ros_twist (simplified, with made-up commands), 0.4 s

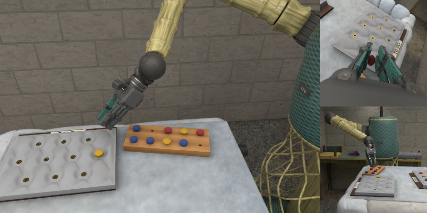R 865 15 136, 68 26 -68, 35 -94 -1, 19. Camera 750 689 681, -7 -80 -60, -100 9 0

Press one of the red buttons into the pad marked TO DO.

twist: {linear: {x: 0.192, y: -0.027, z: -0.060}, angular: {x: 0.00, y: -0.01, z: -0.22}}
gripper: {position: 0.000}
